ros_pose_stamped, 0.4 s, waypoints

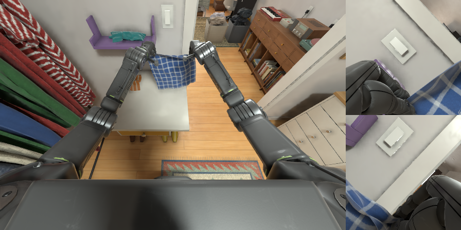R 770 -101 1104, 52 6 -85, 85 9 53, 0, tips 12 31 105, 18 41 105, 4 40 106, -11 38 102, -24 40 92. L 767 106 1105, 60 -13 -79, -77 17 -61, 0, tips 12 -34 106, 17 -44 106, 3 -40 107, -11 -38 102, -23 -40 92. Base. Head 0 57. Camera 126 1 1469, 54 0 -84, 0 -100 0
right_pose: {position: {x: 0.7701, y: -0.1011, z: 1.1040}, orientation: {x: 0.644, y: 0.715, z: 0.205, w: 0.181}}
right_gripper: {position: 0.0000}
right_thumb: {thumb_x: 0.0120, thumb_y: 0.0309, thumb_z: 0.1053}
right_index: {index_x: 0.0175, index_y: 0.0413, index_z: 0.1052}
right_middle: {middle_x: 0.0036, middle_y: 0.0398, middle_z: 0.1060}
right_ring: {ring_x: -0.0106, ring_y: 0.0381, ring_z: 0.1024}
right_little: {little_x: -0.0236, little_y: 0.0400, little_z: 0.0919}
left_pose: {position: {x: 0.7670, y: 0.1061, z: 1.1052}, orientation: {x: -0.594, y: 0.736, z: -0.252, w: 0.204}}
left_gripper: {position: 0.0000}
left_thumb: {thumb_x: 0.0119, thumb_y: -0.0340, thumb_z: 0.1058}
left_index: {index_x: 0.0168, index_y: -0.0436, index_z: 0.1059}
left_middle: {middle_x: 0.0032, middle_y: -0.0402, middle_z: 0.1068}
left_ring: {ring_x: -0.0105, ring_y: -0.0384, ring_z: 0.1024}
left_little: {little_x: -0.0235, little_y: -0.0403, little_z: 0.0916}
base: {forward: 0.0000, left: 0.0000, turn_left: 0.000}
head: {pan: 0.001, tilt: 1.000}

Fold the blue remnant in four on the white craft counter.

right_pose: {position: {x: 0.7535, y: -0.1004, z: 1.0840}, orientation: {x: 0.644, y: 0.715, z: 0.205, w: 0.182}}
right_thumb: {thumb_x: 0.0140, thumb_y: 0.0472, thumb_z: 0.0997}
right_index: {index_x: 0.0167, index_y: 0.0336, index_z: 0.1023}
right_middle: {middle_x: 0.0039, middle_y: 0.0355, middle_z: 0.1038}
right_ring: {ring_x: -0.0105, ring_y: 0.0388, ring_z: 0.1024}
right_little: {little_x: -0.0231, little_y: 0.0408, little_z: 0.0918}
left_pose: {position: {x: 0.7417, y: 0.1063, z: 1.0948}, orientation: {x: -0.592, y: 0.739, z: -0.252, w: 0.201}}
left_thumb: {thumb_x: 0.0137, thumb_y: -0.0522, thumb_z: 0.1002}
left_index: {index_x: 0.0164, index_y: -0.0324, index_z: 0.1016}
left_middle: {middle_x: 0.0039, middle_y: -0.0343, middle_z: 0.1037}
left_ring: {ring_x: -0.0105, ring_y: -0.0386, ring_z: 0.1024}
left_little: {little_x: -0.0233, little_y: -0.0406, little_z: 0.0918}
base: {forward: 0.0003, left: -0.0004, turn_left: -0.001}
